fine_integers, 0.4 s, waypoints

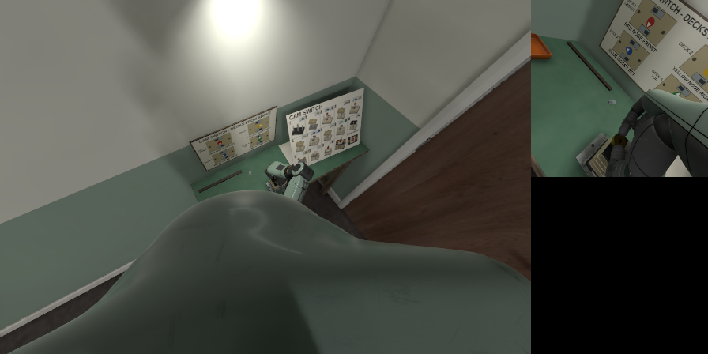R 504 -155 72, 3 1 -100, 82 57 3, 8, tips 22 37 128, 24 74 131, 8 54 76, -13 51 68. Camera 91 -14 965, 44 -10 -89, -22 -98 0
50365,-15518,7197,14535,27659,395,800,2235,3669,12831,2370,7395,13079,826,5364,7572,-1347,5145,6758

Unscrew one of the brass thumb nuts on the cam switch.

50409,-15442,7086,5970,30790,395,0,2321,4251,12614,2473,6734,12819,828,5355,7569,-1346,5222,6741
